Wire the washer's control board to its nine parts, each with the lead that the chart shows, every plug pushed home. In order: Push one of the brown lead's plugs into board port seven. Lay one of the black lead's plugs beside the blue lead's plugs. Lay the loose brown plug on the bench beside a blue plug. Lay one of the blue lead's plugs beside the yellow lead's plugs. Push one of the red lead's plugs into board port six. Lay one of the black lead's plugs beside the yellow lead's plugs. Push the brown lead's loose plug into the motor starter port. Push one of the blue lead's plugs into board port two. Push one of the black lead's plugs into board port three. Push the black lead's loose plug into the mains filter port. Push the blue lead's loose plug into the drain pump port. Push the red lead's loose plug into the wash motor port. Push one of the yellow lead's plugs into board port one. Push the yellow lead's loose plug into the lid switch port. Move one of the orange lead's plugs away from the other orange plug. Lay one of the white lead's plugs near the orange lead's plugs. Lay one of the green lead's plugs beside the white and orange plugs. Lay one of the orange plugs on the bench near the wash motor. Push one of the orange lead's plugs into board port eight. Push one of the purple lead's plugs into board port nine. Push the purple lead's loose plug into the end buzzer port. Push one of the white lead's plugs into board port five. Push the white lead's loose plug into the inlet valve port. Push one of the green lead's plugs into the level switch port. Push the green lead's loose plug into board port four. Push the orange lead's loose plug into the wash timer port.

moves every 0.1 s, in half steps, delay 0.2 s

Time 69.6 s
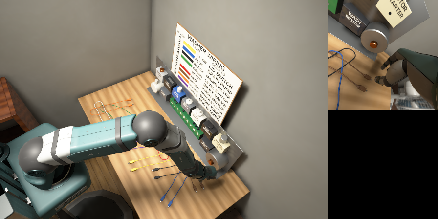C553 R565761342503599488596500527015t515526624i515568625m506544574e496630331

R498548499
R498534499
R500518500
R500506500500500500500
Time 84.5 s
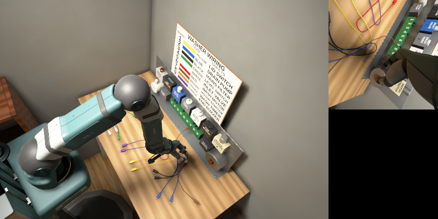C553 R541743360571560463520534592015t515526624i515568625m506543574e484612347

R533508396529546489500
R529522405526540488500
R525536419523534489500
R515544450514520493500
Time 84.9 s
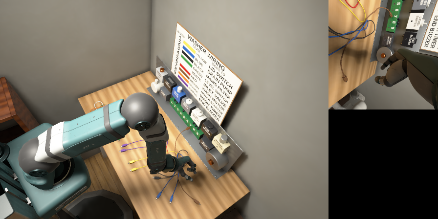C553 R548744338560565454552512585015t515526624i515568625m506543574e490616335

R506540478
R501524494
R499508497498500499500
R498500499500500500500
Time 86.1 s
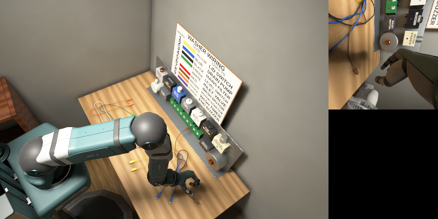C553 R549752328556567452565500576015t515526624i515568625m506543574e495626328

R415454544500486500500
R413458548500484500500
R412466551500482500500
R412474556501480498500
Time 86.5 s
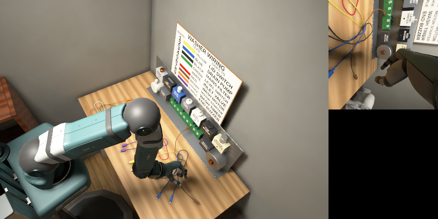C553 R531742338561567458557500582015t515526624i515568625m506543574e489615336

R409486557501478498500
R409504552500478500500
R421526542500480500500
R440542529500484500500
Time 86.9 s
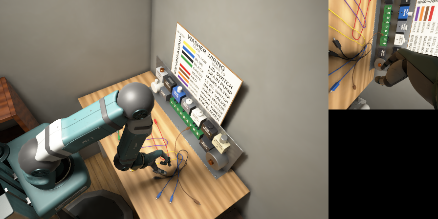C553 R512738349567567467544500590015t515526624i515568625m506543574e486615346

R460544514
R474538503500496500500
R487522499
hold
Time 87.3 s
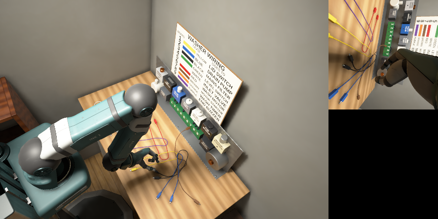C553 R502747353569567472537500593015t515526624i515568625m506543574e489627354

hold
hold
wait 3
R504518497
R507540494500502500500
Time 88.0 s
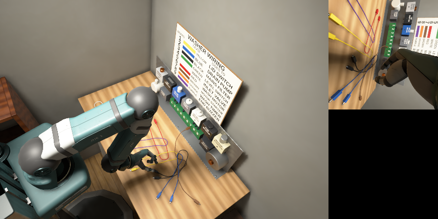C553 R502748353569567472537500593015t515526624i515568625m506543574e490628354

R512564493500504500500
R513578491502506501500
R513580491
R511574492499504502500
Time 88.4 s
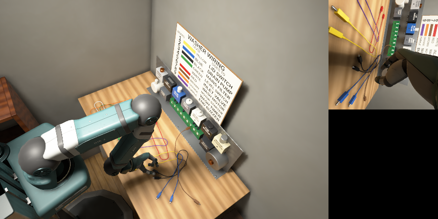C553 R504760351569567471540499592015t515526624i515568625m506543574e494641353

R507566494
R502556496
R500542500
R500528500
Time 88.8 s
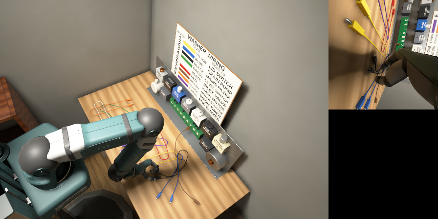C553 R506773350568567469541500591015t515526624i515568625m506543574e495652352

R499514502
hold
R497502501
R498502499t500505500i500496500
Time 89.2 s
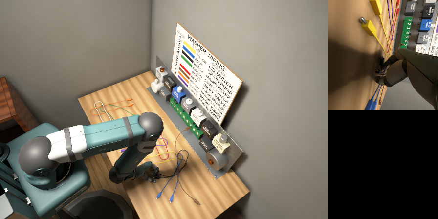C553 R506778350568567469542500591015t515526624i515567625m506543574e495659352

hold
Rt500505500
Rt500504500i501495500
Rt500504500
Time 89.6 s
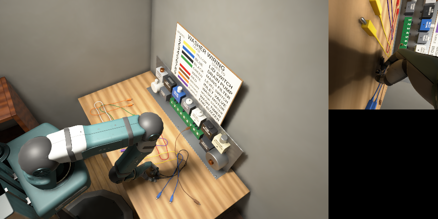C553 R506778350568567469542500591010t515530624i515566625m506543574e495659352

Rt500504500i501495500
Rt500504500i501495500
Rt500499500i501494500
Rt500503499i501495499
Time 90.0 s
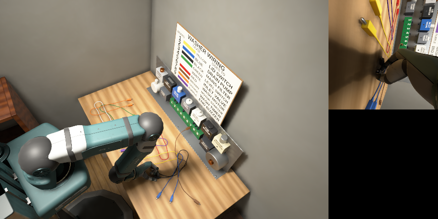C553 R506778350568567469542500591004t515534624i515562626m506543574e495659352

Rt501509497i502491496m500500497
Rt501516494i502487494
Rt501515495m500500497
Ri502487495m500500497
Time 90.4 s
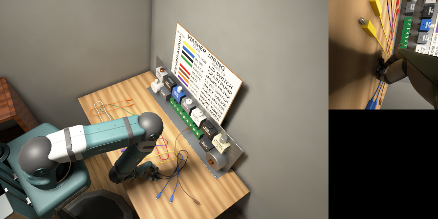C553 R506778350568567469542500591001t516535624i516559625m506543573e495659352

Rm500500497
Rm500500497
Rm500500497
hold
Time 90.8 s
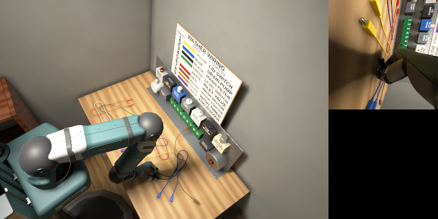C553 R506778350568567469542500591000t516537623i516559625m506544569e495659352

Rm500500497
hold
Rm500500497
R501490498490494502500
R504480497478486505500
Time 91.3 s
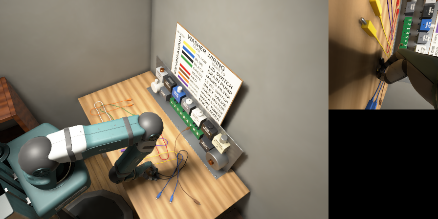C553 R506778350568567469542500591000t515537623i516559625m506544565e495659352

R507474494465478508500t501510497i502489497m500501499
R509474491456474513500t501506498i501494498
R511478485453468515500t501505499
R511484481450466516500t500506498i501492497
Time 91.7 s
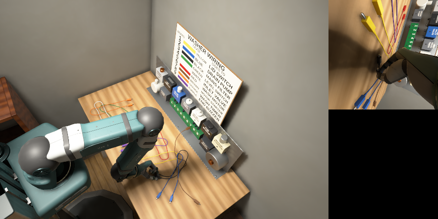C553 R507773349569563464528523593000t516537623i516559625m507545563e495648352

R511488481452462517500t500508497i501491497
R512488479456460519500t501510497i502490497
R516492479458460520500t501512496i502488496
R521498479459458521500t501513496i502486495
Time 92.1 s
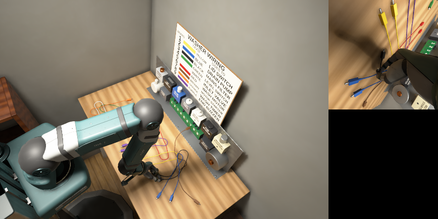C553 R509770345572558462498556583000t516536623i516559625m507545563e494635349

R523502480462456524500
R525502481466454526500
R525502479469454528500
R527502480472452527500
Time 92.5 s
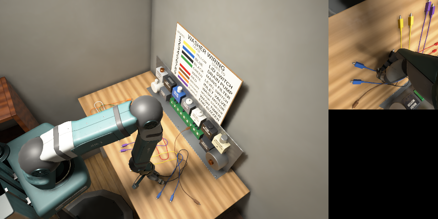C553 R514770341573561470464573559000t516537623i516559625m507545563e493628345

R528504478476450528500
R528508478479450530500
R524512476486452531500
R516516475489458528500
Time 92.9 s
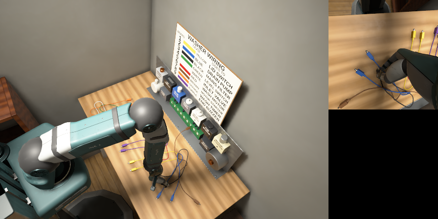C553 R519771338570569482437571531000t516537623i516559625m507545563e493626341

R505516471493470523500
R494516471497482516500t500509497i502488496
R491510481498492508500t499505499i501493498
Rt500502499i501496499
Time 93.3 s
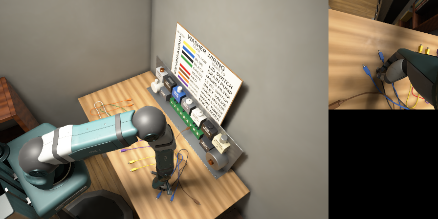C553 R521775333559581495420559507000t516537623i516559625m507545563e495629336

Rt500501500i500498500
R500500500500500500500t500500499i500501500
Rt500498500i500503500
Rt500497500i500503500
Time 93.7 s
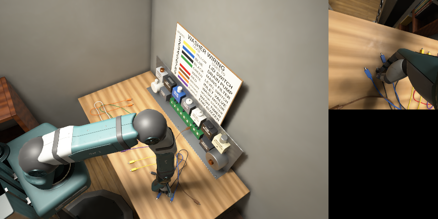C553 R520776332557582496418557505002t516536624i516560625m507545563e496630334

Ri500502500
Rt500497500m500500502
Rt499497501m500497504
R500496500t499494501i499504500m500499507
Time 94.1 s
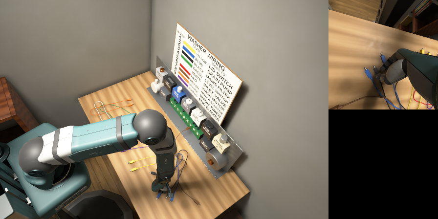C553 R520775331557582496418557505006t516533624i516563625m507545563e496630334

R500478500t499494500m500500504
R500456500i500503500m500500503
R502432501t500498500m500500502
R502418501501504498500i500501500m500500502
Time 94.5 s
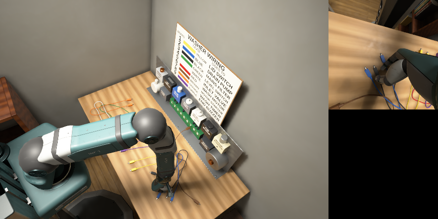C553 R520772332557582496418557505013t515527624i515567625m507543569e495628333

R512422499501522487500m500500502
R521440499504542478500m500500502
R529464498508554473500m500500502
R531482499512556470500m500500502
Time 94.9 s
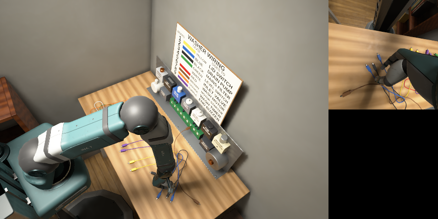C553 R522757331561578490423562514015t515526624i515568625m507543571e489614333

R532490497514556469500
R530492497518556471500m499501502
R532490497521556470500
R532490497525554470500m500501501
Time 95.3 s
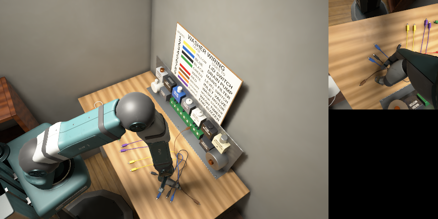C553 R528752330568566470450573546015t515526624i515568625m507543573e487610332

R531490499527554471500
R531488499531552472500
R534488498532550473500
R535488496535548472500
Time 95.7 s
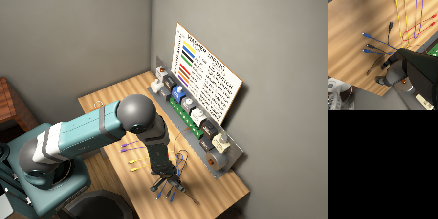C553 R536749328565559452495567574015t515526624i515568625m506544574e488611331

R533488496538548471500
R531488495540546472500
R531488495541544473500
R533488496541540473500
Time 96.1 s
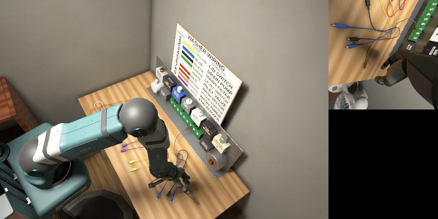C553 R543747327558561446535542584015t515526624i515568625m506544574e489614330

R531494495541538473500
R527504495541532475500
R518520495528522482500
R510530498515510492500
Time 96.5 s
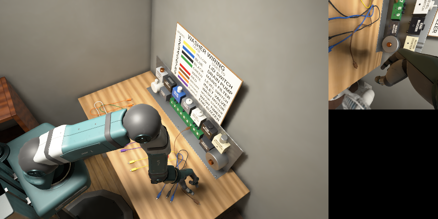C553 R549746326555565448560512579015t515526624i515568625m506544574e491617328

R503524499504504495500
R500510500501500498500
R499500502
hold
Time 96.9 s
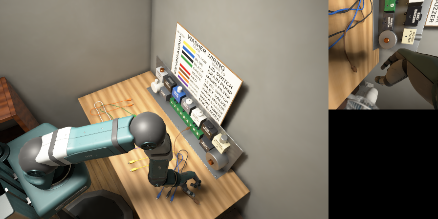C553 R550750325556567451566500575015t515526624i515568625m506544574e495624327

hold
hold
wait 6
R504518495500502500500t500499500i500501500
R509538491
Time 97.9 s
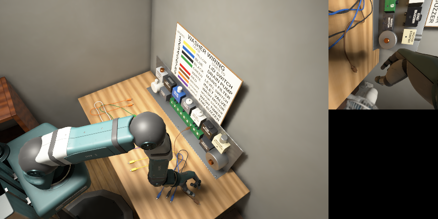C553 R550750326556567451566500575015t515526624i515568625m506544574e495624327

R515558487500502500500
R518570486500504500500
R515572487
R511568490500502500500
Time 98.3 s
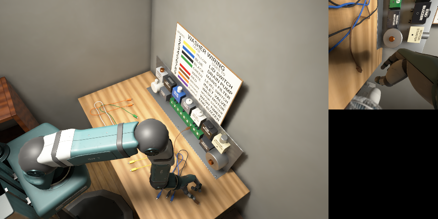C553 R553761323555567450567500574016t515525624i515569625m506544575e498635326

R507560494
R503552499
R500538500
R499526502
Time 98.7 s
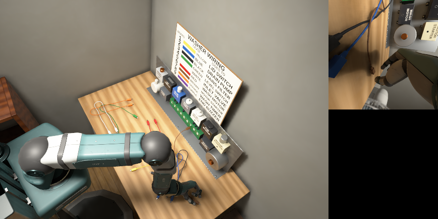C553 R555773322554567449568500573017t515525624i515569625m506544575e500646325

R499514502
hold
R500500500
Rt500506500i500495500
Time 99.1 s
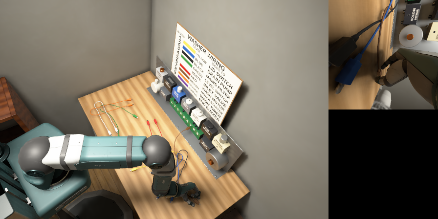C553 R555778322554567449568500573017t515525624i515569625m506544575e501652325

hold
Rt500505500i500495500
Rt500505500i500494500
Rt500504500i500494500
Rt500505500i500494500
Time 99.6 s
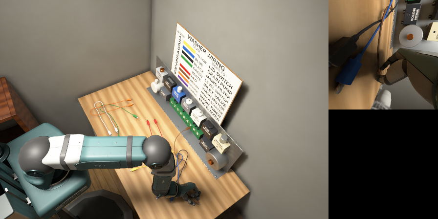C553 R555778322554567449568500573009t515530625i515565626m506544575e501652325

Rt500505500i501494500
Rt500501499i500498499
Rt501507497i502492497m500500498
Rt501513495i502487495m500500497
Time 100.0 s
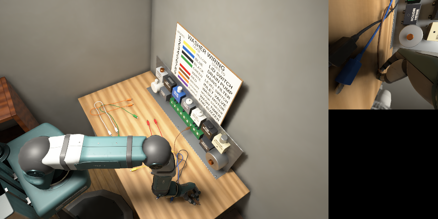C553 R555778322554567449568500573002t515534625i516559626m506544575e501652325

Rt502516494i503485494m500500497
Rt501515495m500500497
Rm500500497
Rm500500497
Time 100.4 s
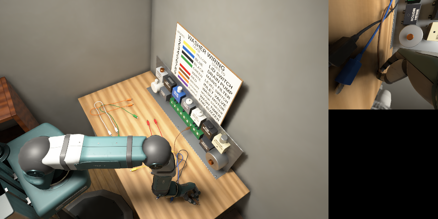C553 R555778322554567449568500573000t515536624i517557625m507544572e501652325

Rt502514495m500500497
hold
Rm500500497
R500496500502502501500
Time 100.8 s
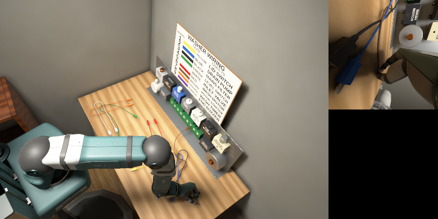C553 R555778322554567449568500573000t515536624i517557625m507544567e501652325

R496480500506504505500m500500497
R489458499512510512500
R472438498520518523500
R455424497528526531500t503514495m500501498
R443420493532532535500
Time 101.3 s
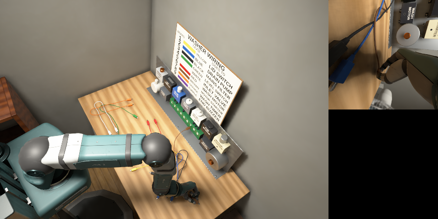C553 R553772322548573451572500570000t515536624i517557625m507544564e500641325

R435422492533536538500
R430436498531540541500
R426452507529540542500
R422472521526540543500
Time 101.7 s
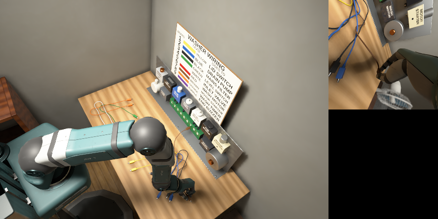C553 R540757321517591463585505552000t516536624i517557625m507545562e492617323

R417490532523542544500
R416504538521544545500
R418514543516544545500
R433536553510538544500
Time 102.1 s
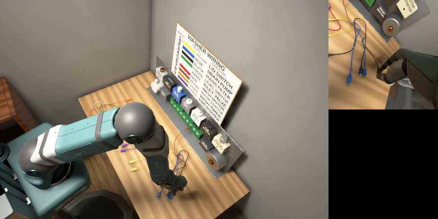C553 R524752326484596478592522531000t516536624i517557625m507545562e487609324

R449558556505536542500
R461576541502538538500
R465580514497540534500
R466568482497538525500
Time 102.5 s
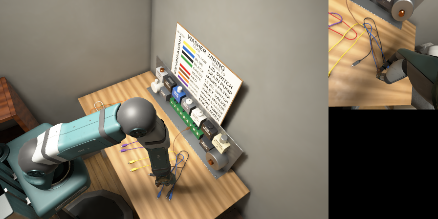C553 R507761338448586498585552505000t516536624i517557625m507545562e491617332

R470548460497534516500
R476530458498526508500
R479518466499520506500
R487508481
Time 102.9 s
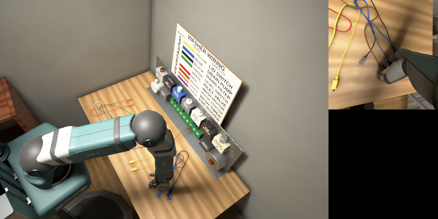C553 R500773334436576512574565483000t516536624i517557625m507545562e496628327

Rt502510497i501489496
Rt501504499i500496499
Rt500499500i500501500
Rt500497500i500503500
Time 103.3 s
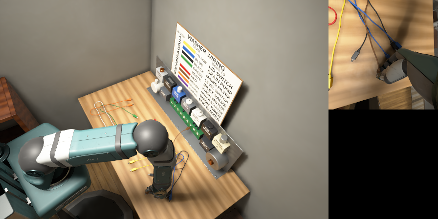C553 R498775331435574516571567478001t516536624i517558625m507545562e497629325

Rt500495500i500504500
hold
Rt500498500i500503500m500499502
Rt499499500i499502500m500499506
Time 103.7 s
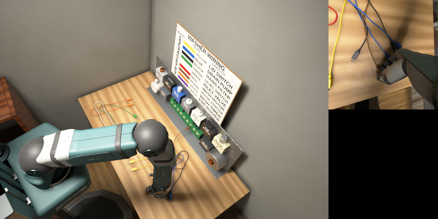C553 R498775331435574516571567478005t516533624i517561626m507545562e497629325

R500498500t499496501i499505500m500500507
R500482500i499504500m500500506
R500462500t499496500i499503500m500500502
R500442500m500500502
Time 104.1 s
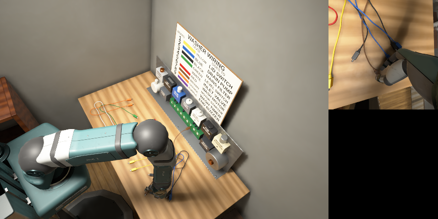C553 R498775331435574516571567478012t516529624i516566626m507544569e496628325

R504428497500502496500m500500502
R522424491500508480500
R540430481502512463500m499500502
R553448476501516452500
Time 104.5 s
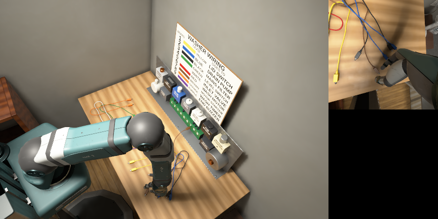C553 R499762331438577517573564477015t515526624i515568626m507544571e490615324

R558462474501518445500m500500502
R560468475502518444500
R560472475502516444500
R556482475500514447500
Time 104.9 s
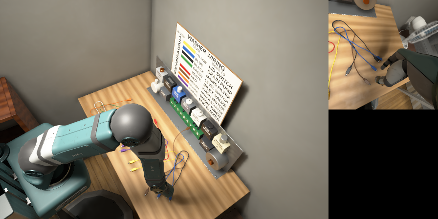C553 R511752326471593523588535468015t515526624i515568626m506544573e485606320

R548496478502512454500
R533516487502508468500
R517528492501504483500
R506522496
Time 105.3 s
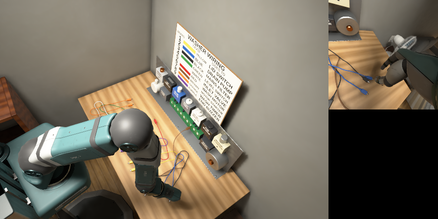C553 R524749322507597525592504460015t515526624i515568626m506544574e488611317

R501510498
hold
hold
hold
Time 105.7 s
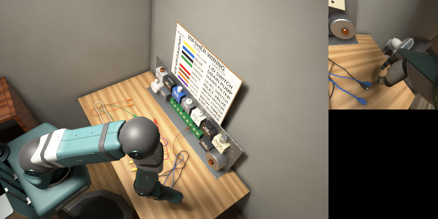C553 R525753321511596525591500459015t515526624i515568626m506544574e490615316

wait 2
R496522498497496501500t500504500i500494500
R495548497495494502500
R493572497492490503500t500504500i500494499
R493584497490488502500t500504500
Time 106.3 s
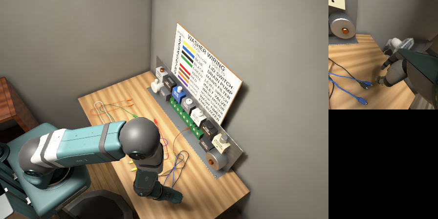C553 R524756321510597524592500460012t515528624i515565626m506544574e493619316

R493580497492490503500t500499500i500498500
R495564497t501504499i501494499m500500499
R498546499498498499500t500502500i500499500m500499500
R501532498t501508498i501494498m500500498
